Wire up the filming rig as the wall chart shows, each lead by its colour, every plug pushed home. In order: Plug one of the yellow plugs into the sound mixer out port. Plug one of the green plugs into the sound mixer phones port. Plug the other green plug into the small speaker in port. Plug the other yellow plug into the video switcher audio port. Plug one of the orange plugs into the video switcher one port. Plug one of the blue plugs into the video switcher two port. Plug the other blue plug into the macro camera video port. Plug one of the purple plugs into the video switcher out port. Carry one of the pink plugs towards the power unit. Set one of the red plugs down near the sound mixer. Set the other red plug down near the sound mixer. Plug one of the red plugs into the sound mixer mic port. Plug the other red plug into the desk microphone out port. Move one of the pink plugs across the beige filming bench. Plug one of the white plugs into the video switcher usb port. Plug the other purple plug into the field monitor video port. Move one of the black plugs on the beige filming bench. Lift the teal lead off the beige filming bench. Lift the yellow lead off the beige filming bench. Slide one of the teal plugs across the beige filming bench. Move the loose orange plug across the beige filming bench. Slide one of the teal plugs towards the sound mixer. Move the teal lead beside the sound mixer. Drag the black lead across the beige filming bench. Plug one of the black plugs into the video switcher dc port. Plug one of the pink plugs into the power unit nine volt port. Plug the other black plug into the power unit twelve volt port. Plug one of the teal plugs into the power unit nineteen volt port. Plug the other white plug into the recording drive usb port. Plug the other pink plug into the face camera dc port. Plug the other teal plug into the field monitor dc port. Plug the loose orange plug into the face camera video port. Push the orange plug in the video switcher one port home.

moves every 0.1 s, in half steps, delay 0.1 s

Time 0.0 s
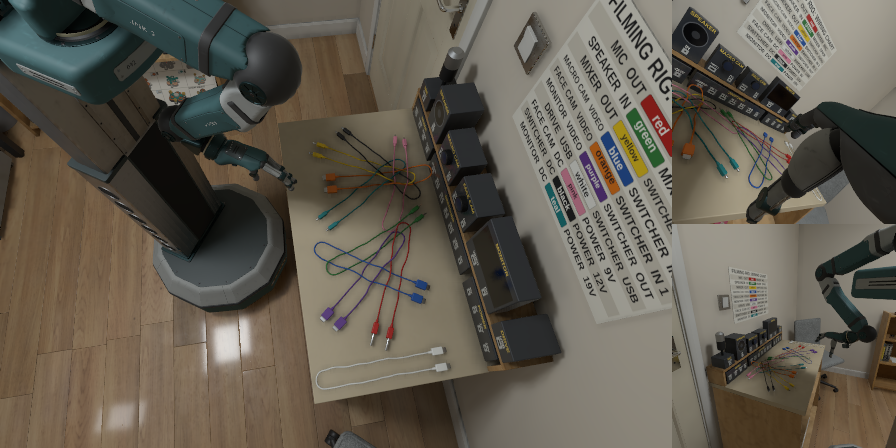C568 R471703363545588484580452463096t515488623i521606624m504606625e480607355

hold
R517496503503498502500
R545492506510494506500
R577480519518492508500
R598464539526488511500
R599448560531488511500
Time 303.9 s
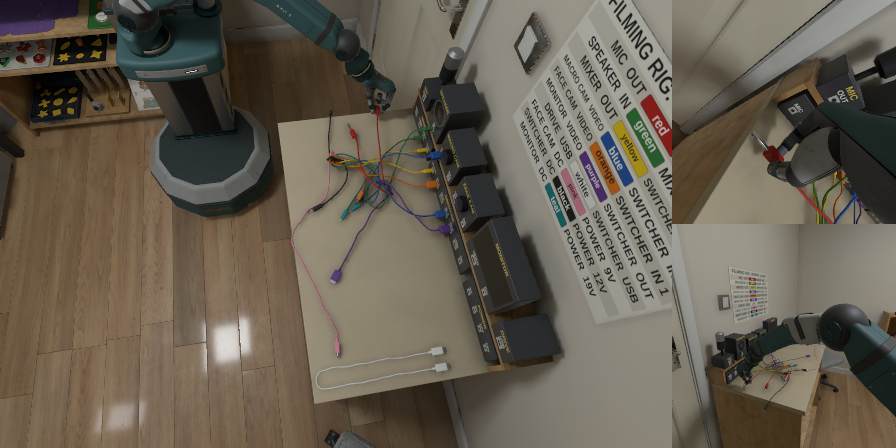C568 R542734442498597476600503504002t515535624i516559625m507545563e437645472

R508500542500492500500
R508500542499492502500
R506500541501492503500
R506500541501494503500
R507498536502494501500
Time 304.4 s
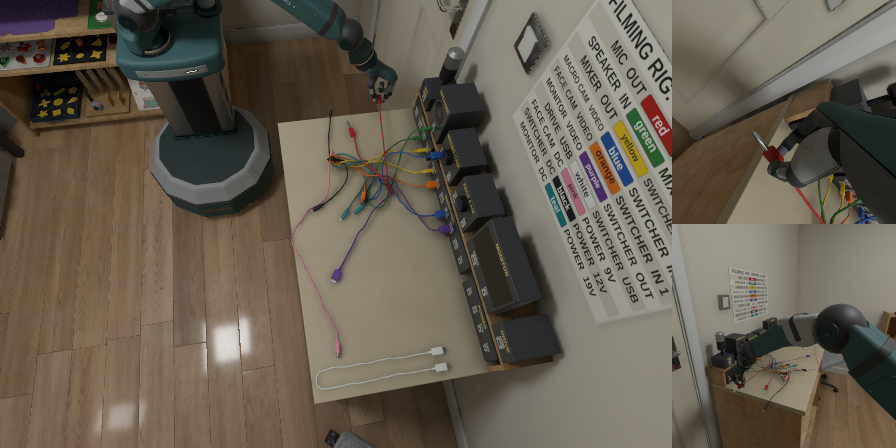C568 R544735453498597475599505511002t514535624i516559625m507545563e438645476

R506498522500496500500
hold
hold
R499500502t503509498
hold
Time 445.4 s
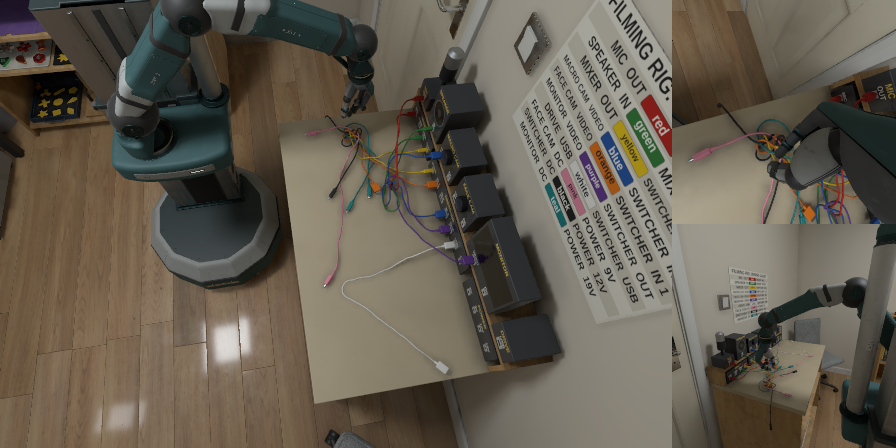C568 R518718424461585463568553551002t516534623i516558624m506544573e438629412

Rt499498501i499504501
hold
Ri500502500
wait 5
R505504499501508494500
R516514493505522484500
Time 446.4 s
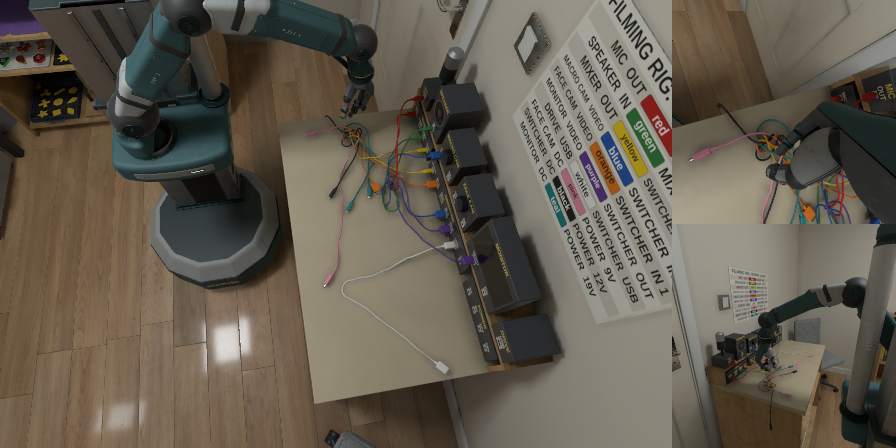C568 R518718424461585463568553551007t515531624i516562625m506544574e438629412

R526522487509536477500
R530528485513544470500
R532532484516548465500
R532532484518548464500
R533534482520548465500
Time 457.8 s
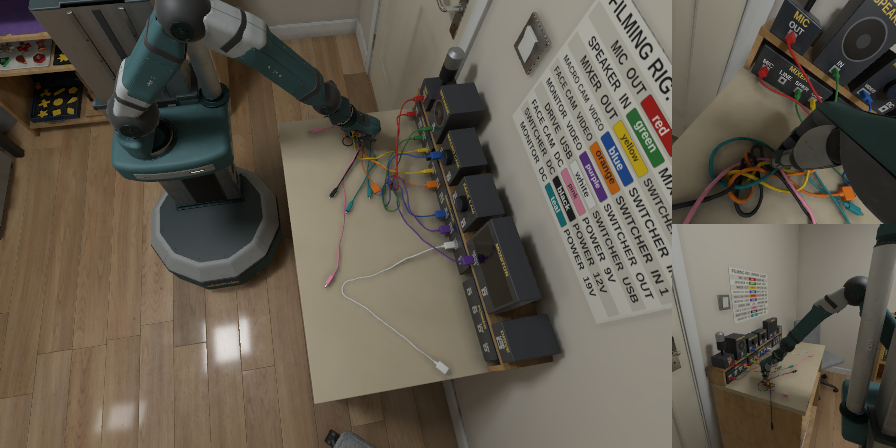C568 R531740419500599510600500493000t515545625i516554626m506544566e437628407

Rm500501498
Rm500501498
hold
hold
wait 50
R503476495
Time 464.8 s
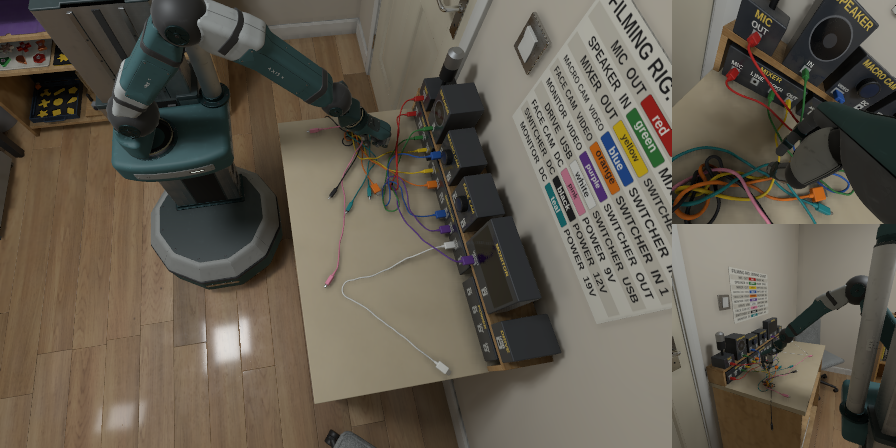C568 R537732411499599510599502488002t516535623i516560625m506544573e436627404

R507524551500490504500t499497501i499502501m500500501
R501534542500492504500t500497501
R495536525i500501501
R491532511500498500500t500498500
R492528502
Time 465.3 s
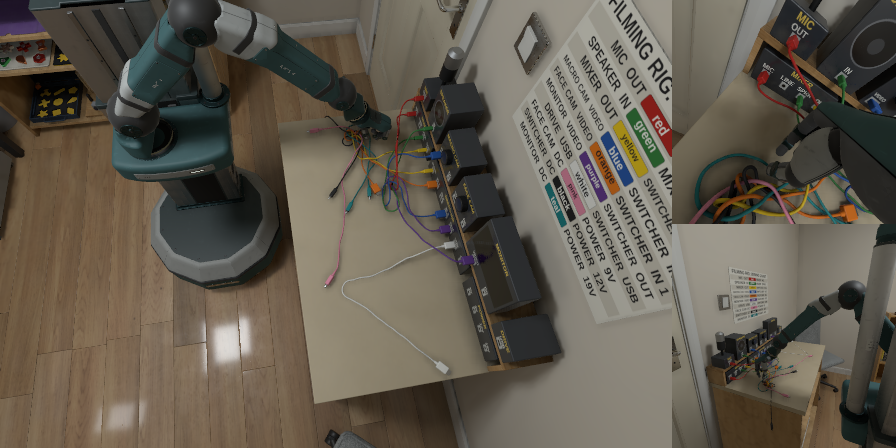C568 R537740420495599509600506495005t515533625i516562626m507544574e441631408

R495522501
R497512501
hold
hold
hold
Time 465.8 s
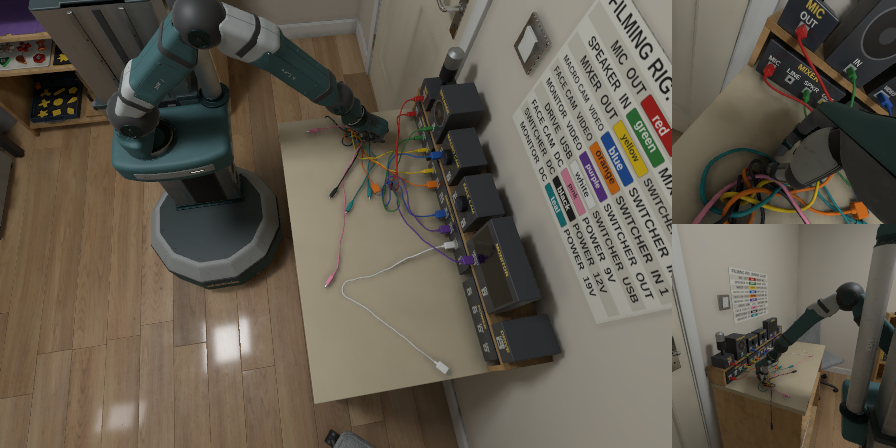C568 R536743421495599509600505495005t515533624i516561626m507544574e443632408

hold
hold
R498504499501500491500t500499501
R496506500500500484500
R496504500501500487500
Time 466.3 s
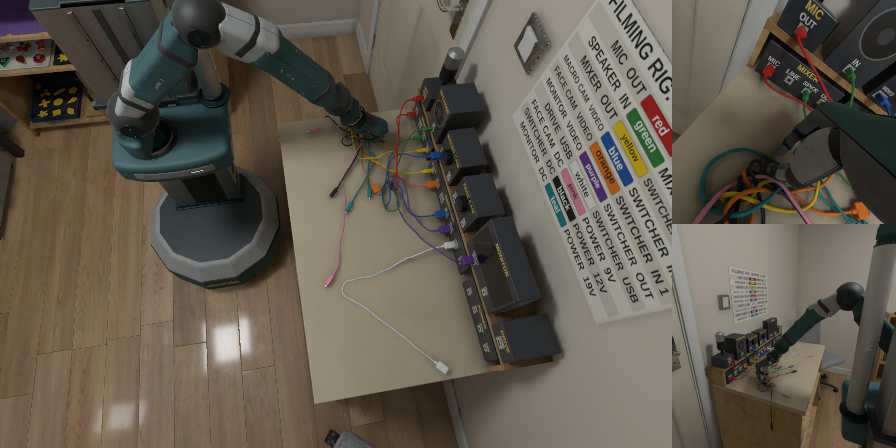C568 R536744420499600510600502495005t515532625i516561626m507544574e443632408

hold
hold
R504504500
R506506501499500502500
hold
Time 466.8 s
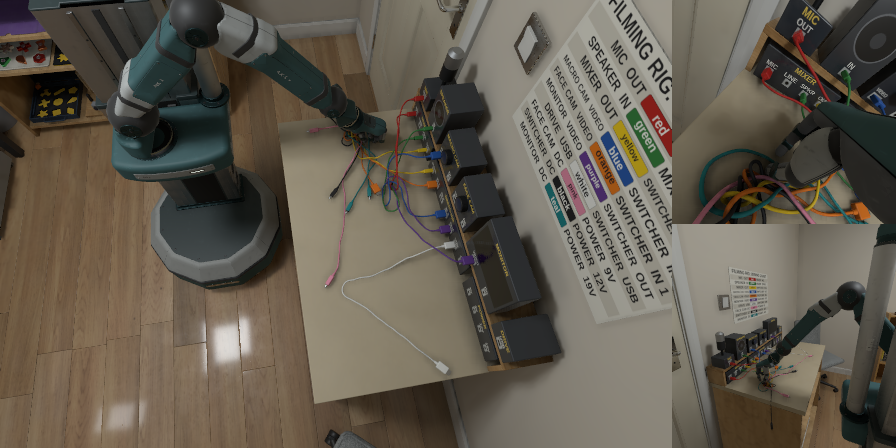C568 R537744421503599510600498495006t515532625i516561626m507544574e442632408

Rt500500499
R500506500500500500500
hold
Rt500501500
Rt500505500i500494500
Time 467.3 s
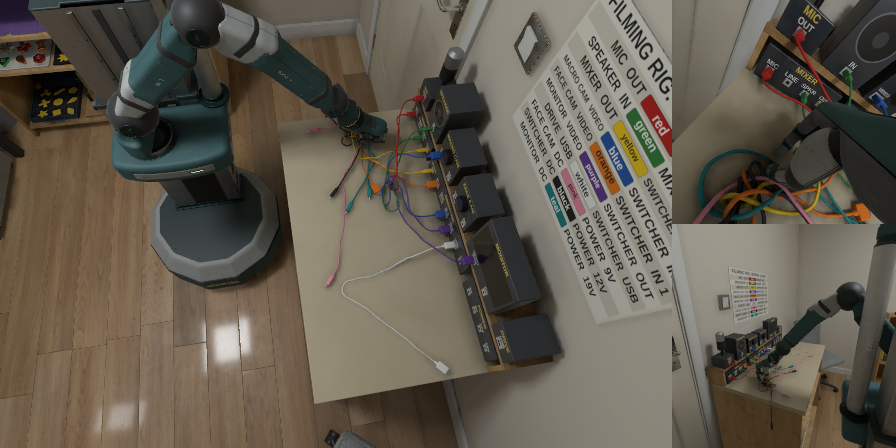C568 R537744421502600510600499495006t515531624i516561626m507544574e443632408

hold
Rt500506500i500493500
Rt500505500i501493499
Rt500504500i501492499
Rt500505500i501492498
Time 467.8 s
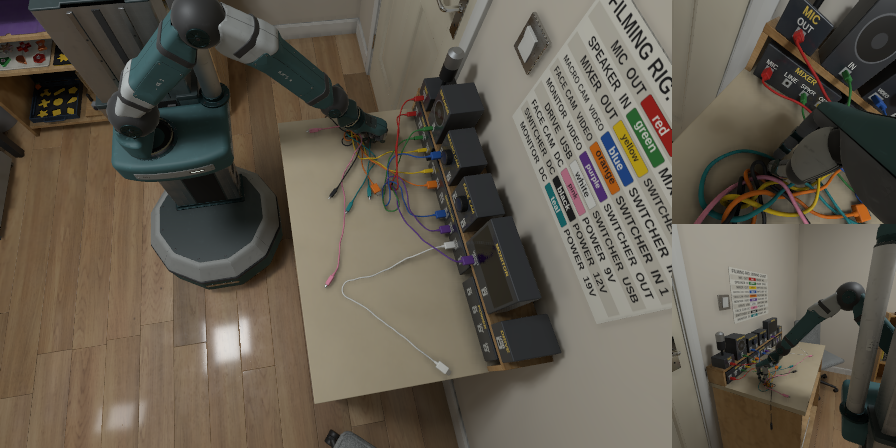C568 R537744421502599510600498495000t515537625i516554626m507544574e443632408

Rt500505500i501494498
Rt500502499i501497499
Rt501508497i502491497m500500499
Rt501513496i502485495m500500497
Rt501516495i503483494
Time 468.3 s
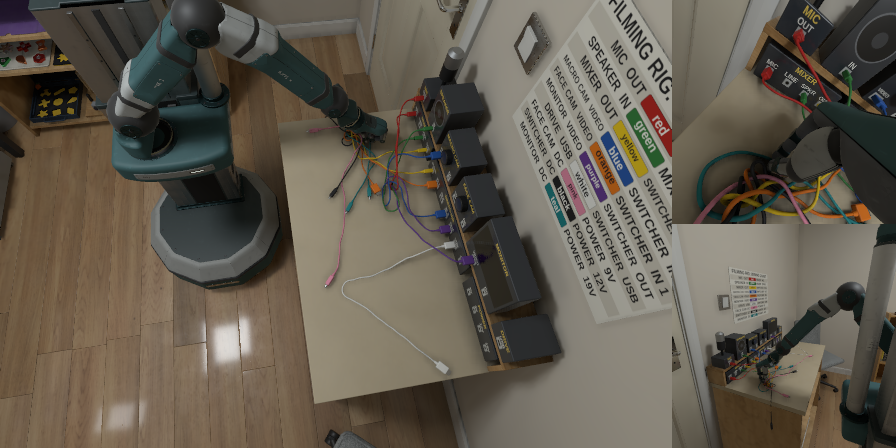C568 R537744420502599510600498495000t516538625i517551626m507544574e443632408

Rm500500497
Rm500500497
Rt501516494m500500497
Rm500500497
Rm500500497
Rm500500497
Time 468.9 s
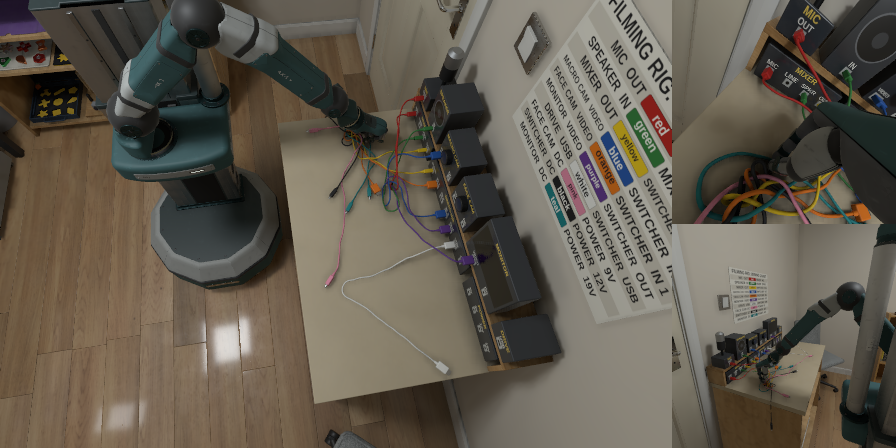C568 R537744421502599510600498495000t515538625i517551625m507544568e442632408

Rt502519493i504481492m500500497
R502506501499500509500t502523491i504477489m500500497
R503506502500500516500t502524491i504476489m500501498
R503508502498500520500m500501498
R503508502499500518500i504475488
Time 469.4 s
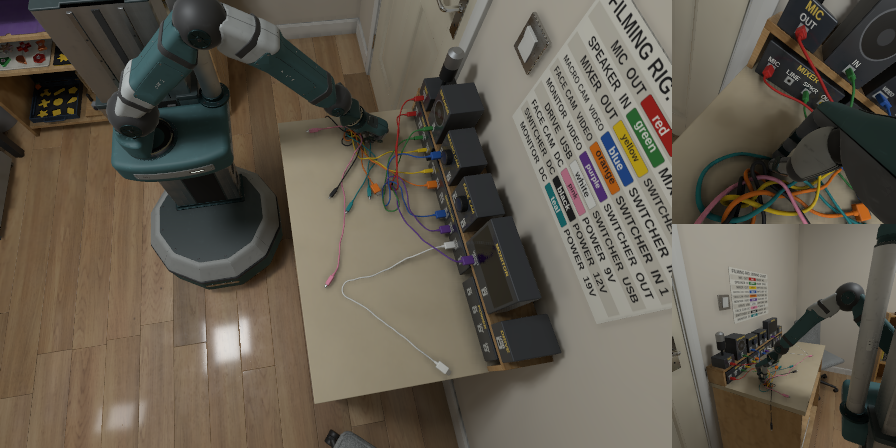C568 R537744421497599509600504495000t516539625i517552626m507544564e443633408

R502508501500500512500t502523490
hold
hold
hold
R497504501500500500500
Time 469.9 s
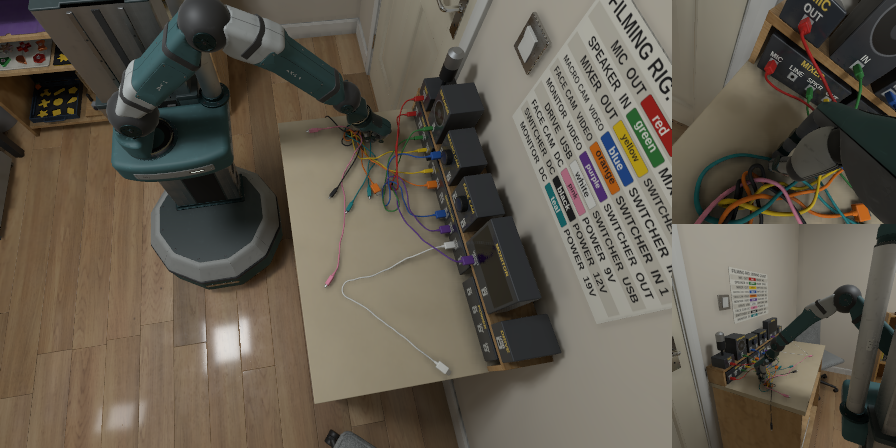C568 R537744421489599509599511495000t516539625i517552626m507545563e445634408

R497500501500500496500
R501498498
R507498500499500497500
R513498498
R512500500
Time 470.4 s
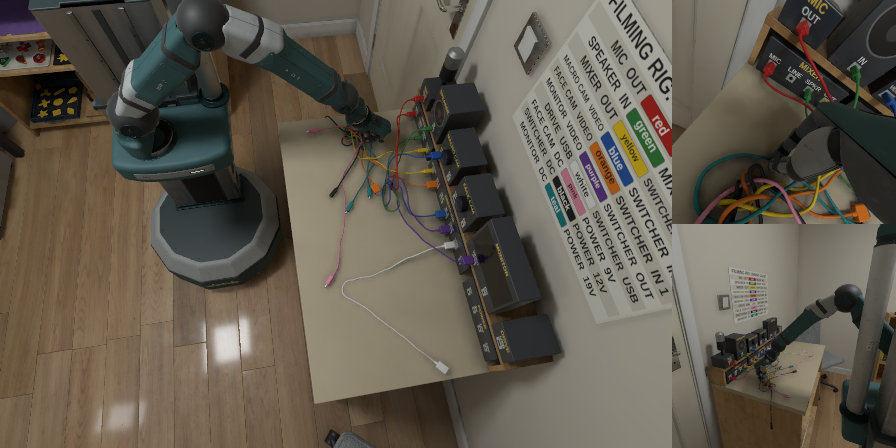C568 R538744421491599509599509495000t516539625i517552626m507545563e445634408

R510502499
R507504500
R504504500
hold
hold
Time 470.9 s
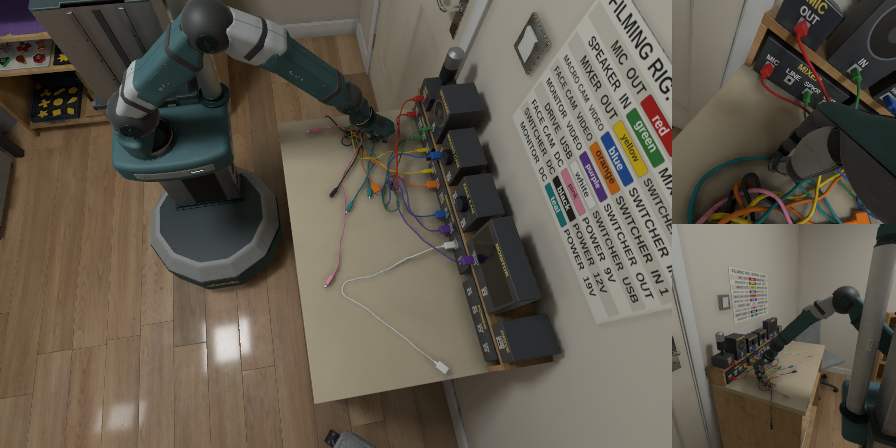C568 R540744420492599509599509495000t516539625i517552626m507545563e446635408

hold
R497502501500500496500t502521492i504478490m500500501
R496500500501500491500t500510496i501491496m500499505
Rt500498499i499504499m500498508
Rt500494500i499511501m500500506
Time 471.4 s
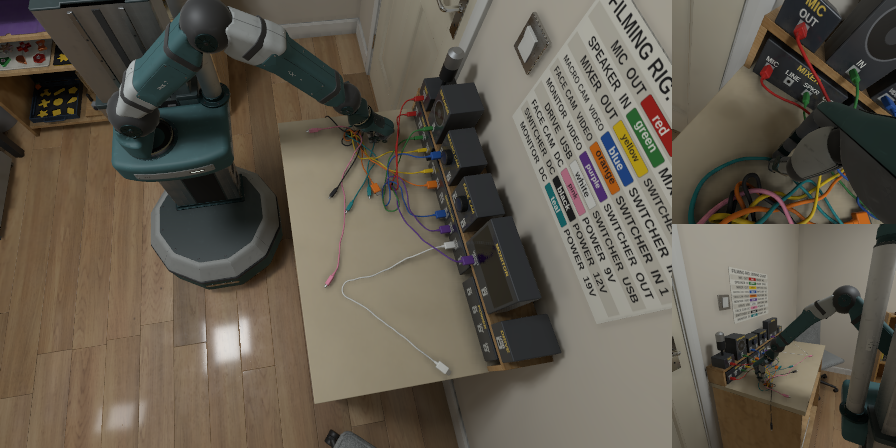C568 R540744421495599509600506495000t515539625i516553626m507544564e445635408

Rt500493500i499508499m500500506
Rt500494500i499508499m500500505
Rt500498500i499505499
hold
Rt500505500i500501501
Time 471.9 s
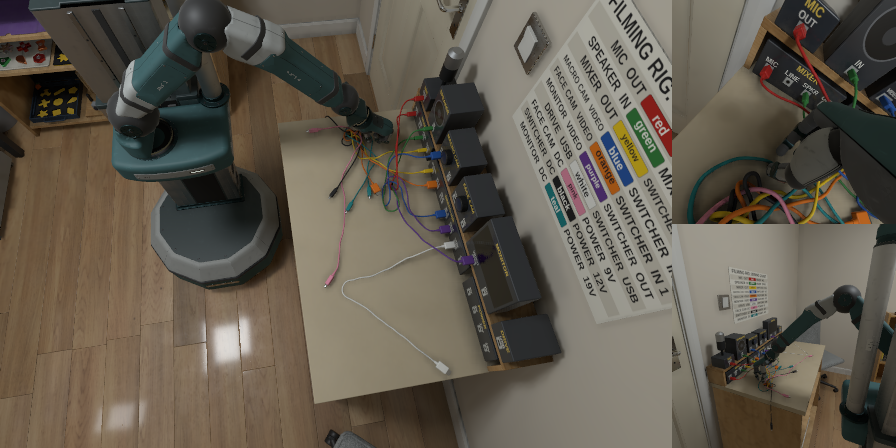C568 R540744420496599509600505495005t515532624i515562624m507543574e445634408

R497500501i500499501
R496502500t500505500i500498501
R496502500t500504500i500496500
R495504501t500504500i501494500
R495504501t500504500i501494500
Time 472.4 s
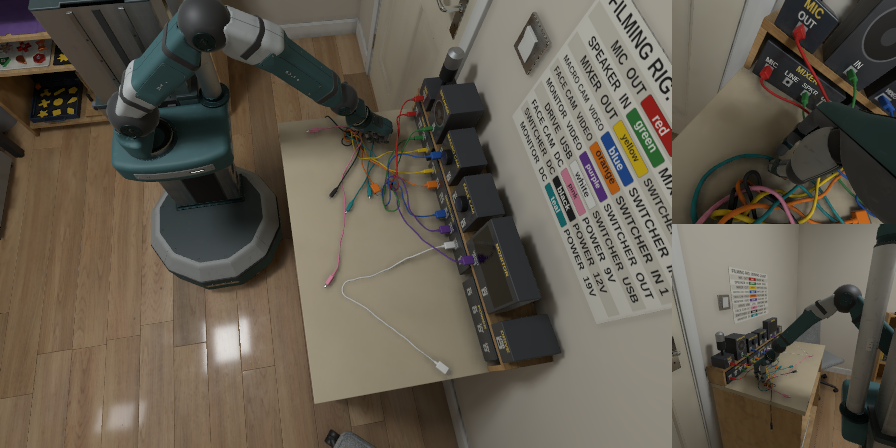C568 R539744420496599509600505495000t515538624i515562626m507543575e445634408

R493502500t500504500i501495500
Rt500505500i501494500
Rt500505500i501494500
Rt500505500i501493499
R500504500t500505499i501491497
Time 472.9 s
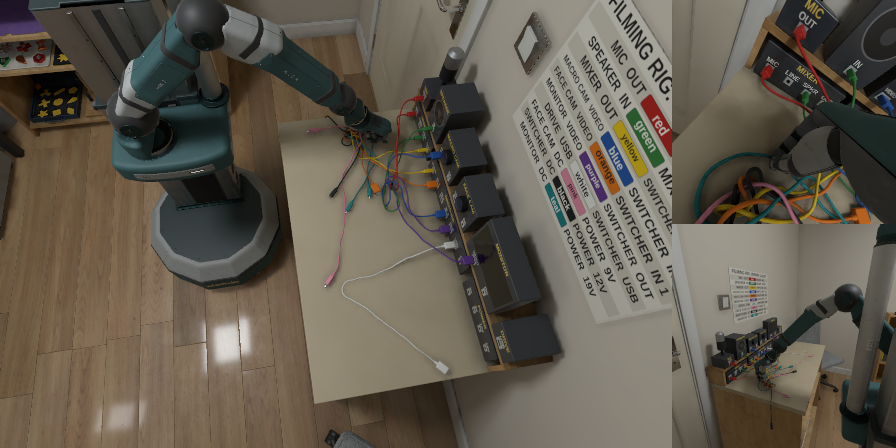C568 R538744421496599509600504495000t515542625i516556627m507543575e444634408

Rt500507497i501490497m500500499
Rt501515495i502484494m500500497
R498502499t502518494i503483493
R496500500499500497500t501511496i502489496
R492500498500500496500t501498499i500501499m500500501
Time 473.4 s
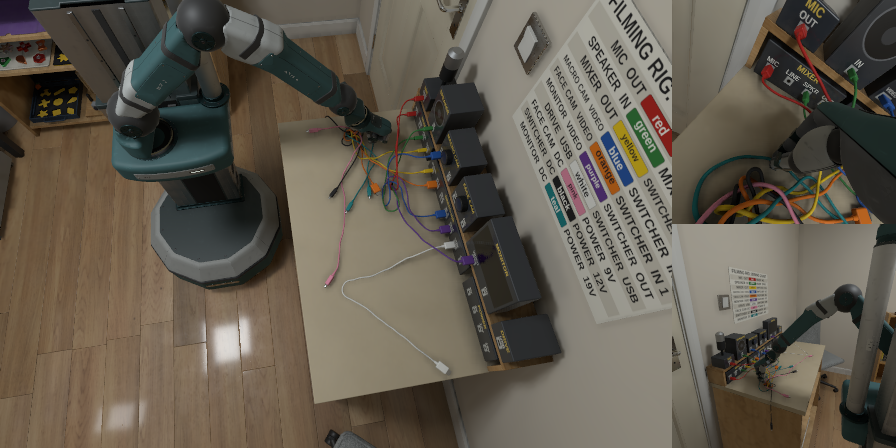C568 R538744421496599509600505495000t515543625i516552626m507543572e444634408

Rt500488500i499509500m500500502
Rt500489499i498511500
Rt500490499i499510500
Rt500497499i499507500
hold
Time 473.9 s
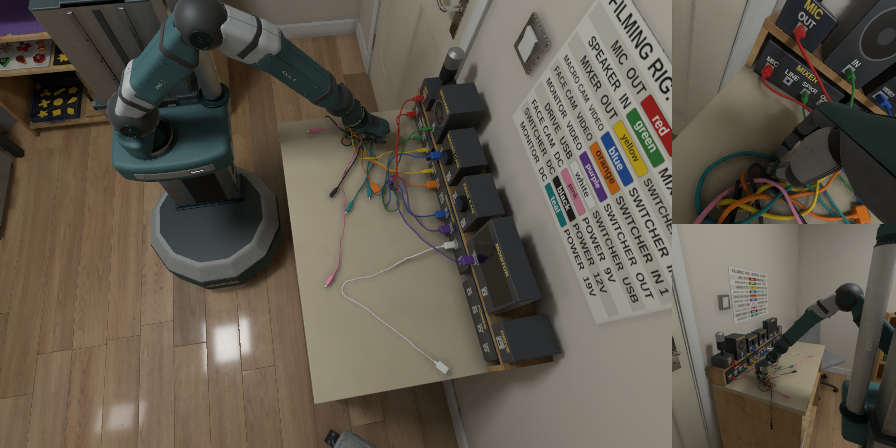C568 R538744420498600510600503495005t515532624i516560625m507544574e443633408

hold
hold
Rt500504500i500498500
Ri500497500
Rt500504500i500496500
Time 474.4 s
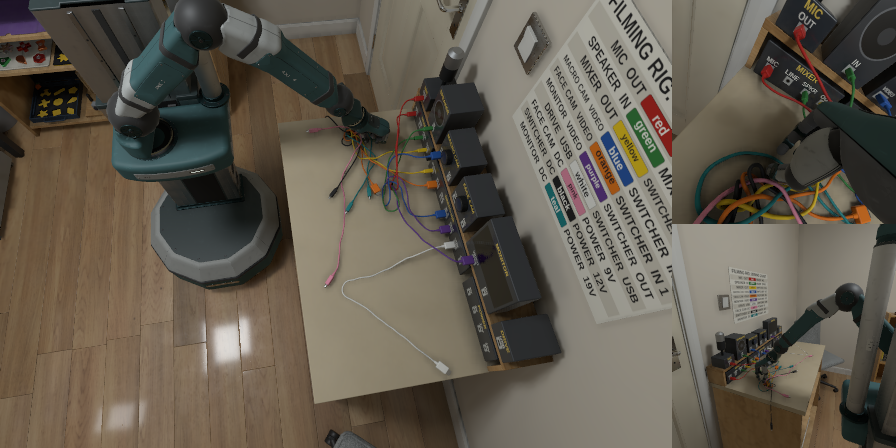C568 R538744420498600510600503495006t515532624i515563625m507544574e444633408

Rt500503500i500496500
Rt500503500i500496500
Rt500500501
Rt500503499i500496499
Rt501509497i502491497m500500497
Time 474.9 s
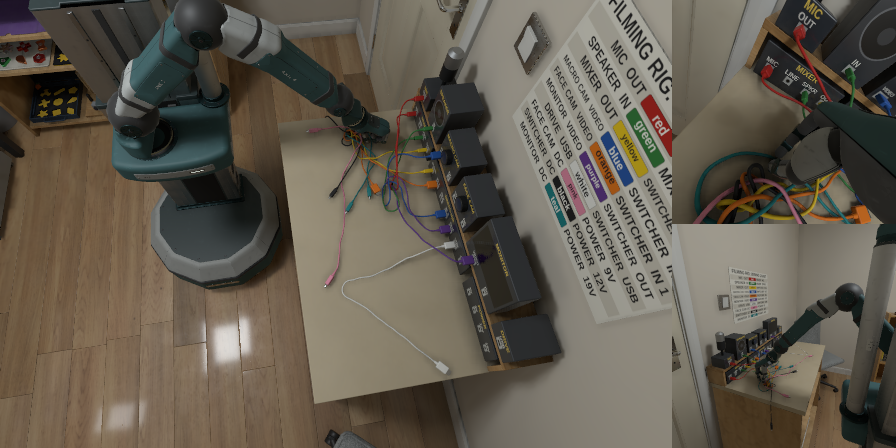C568 R538744420498600510600503495000t515537624i516558625m507544574e444633408

Rt501514495i502487495
Rm500500497
Rt501512496m500500497
Rm500500497
Rt501511496i502490496m500500497
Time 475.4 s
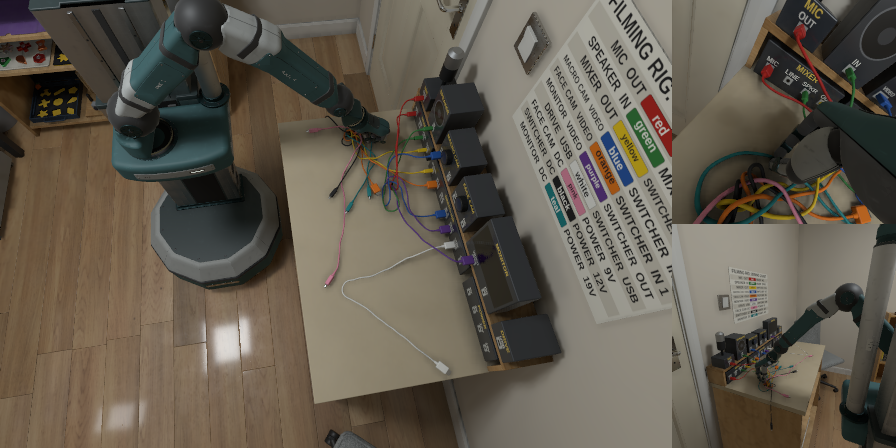C568 R538744420498600510600503495000t515540624i516555624m507544570e444633408

Rt501510496m500500497
Rt501510497i502491497m500500497
R499498502t500509497i501491497m500500497
R497492512500498500500m500500497
R496486523500494500500m500501498
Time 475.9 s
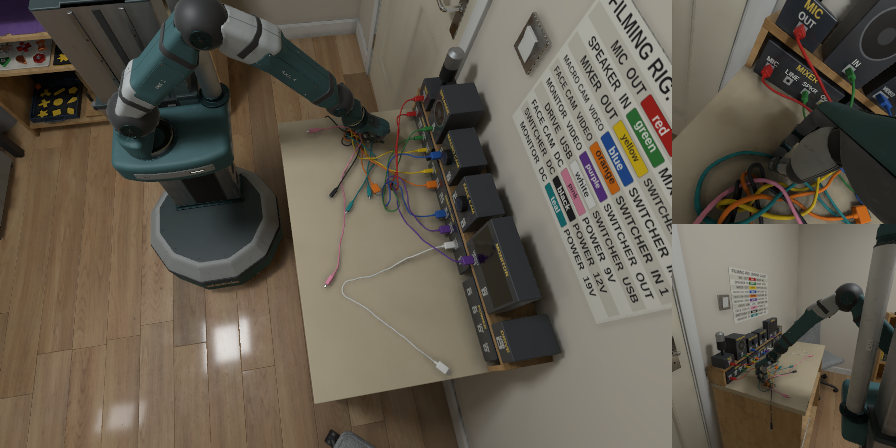C568 R538744420498600510600503495000t516540624i517555625m507544565e443633408

R496484527500494500500t501508497i502492497m500501498
R494482529500494500500t500507498i501493498
R492482530500494500500
R490482529500494500500t500506498
R490482529500494500500i501494498
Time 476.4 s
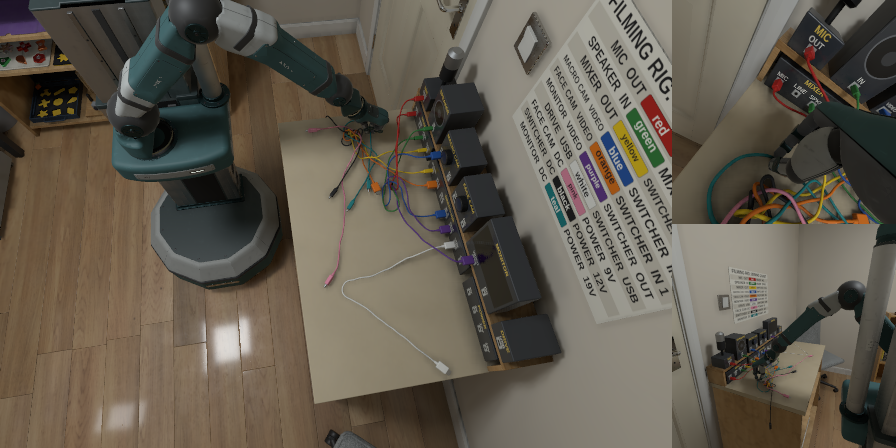C568 R536740427497600509600503500000t515540624i516555625m507545563e441631410

R489482531500494500500t500505499i501496499m500500501
R490482529t500504499m500500502
R492484525502496501500i500497499m500499503
R494490518t500503499i500497499m500499503
R498496508500498500500t500502499i500498499m500499503
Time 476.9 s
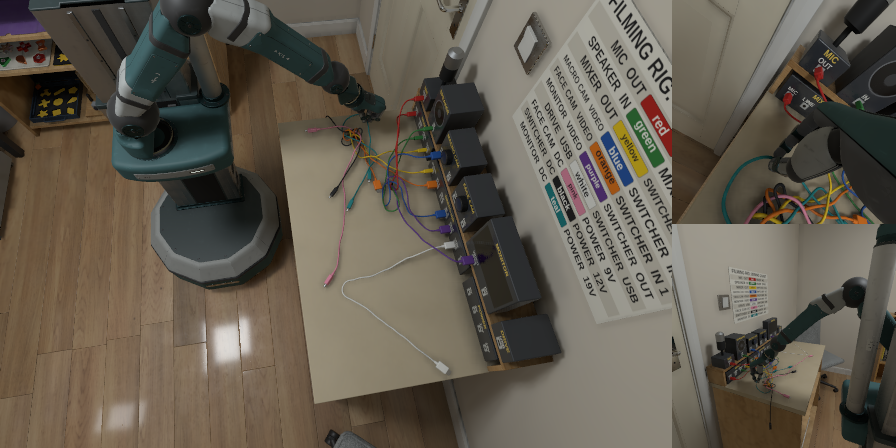C568 R534735434497600509600503504000t515540624i516555625m507545564e438629413

Rt500501500i500499500m499500503
Rm499500504
hold
hold
Rm500500502
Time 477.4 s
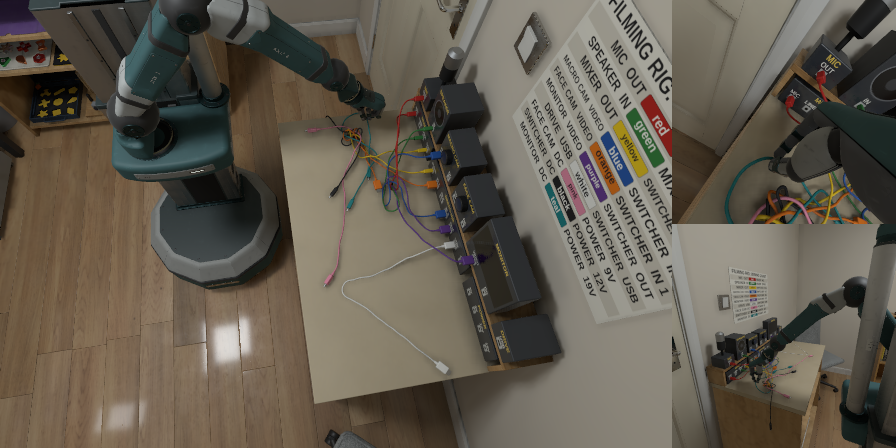C568 R533735435497600509600503505000t515539624i516556626m506544570e438628413

hold
hold
Rm500500501
hold
Rm500500501
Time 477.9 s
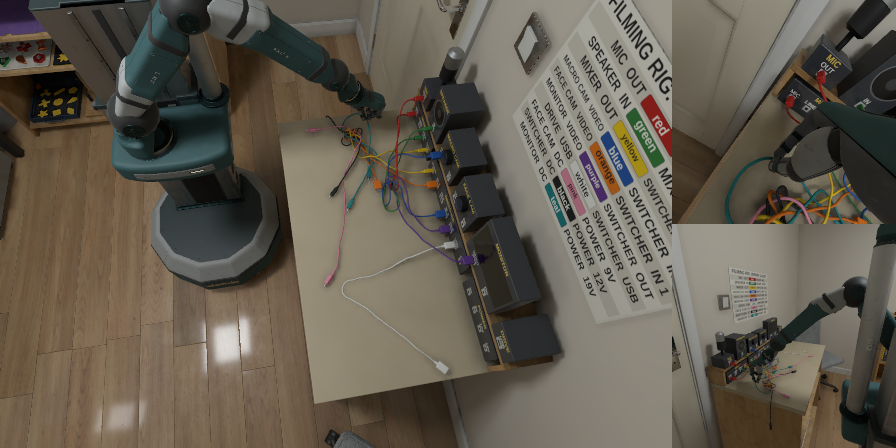C568 R534735435497600509600503505000t515539624i516556626m506544572e438628413

R497496501504504498500i500499500
R494488503512514495500
R493482505519522495500
R491480507522526494500
R491480507525526494500
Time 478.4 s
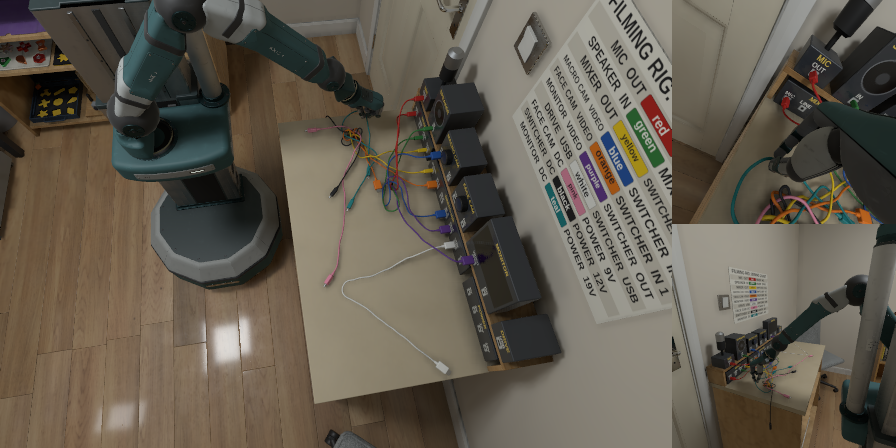C568 R533733436500599516600500496000t515539624i516556626m506544573e435627413

R490480508525526494500
R489478507525526494500
R489480507525526494500m500500501
R491480507525524494500
R491482507524522495500
